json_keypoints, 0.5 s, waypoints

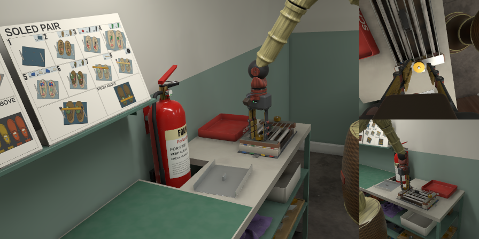R 507 -139 84, 1 0 -100, -85 52 -1, 45. Base. Camera 462 1263 645, 25 -91 -32, -97 -23 -9
{"arm": {"points": [506.4, -138.3, 204.4, 534.8, -155.6, 84.6, 479.2, -121.8, 84.2]}, "base": [0.0, 0.0, 0.000]}

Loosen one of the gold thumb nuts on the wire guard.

{"arm": {"points": [507.1, -137.7, 204.2, 517.8, -144.2, 84.3, 497.8, -132.1, 84.1]}, "base": [0.2, 0.2, 0.000]}
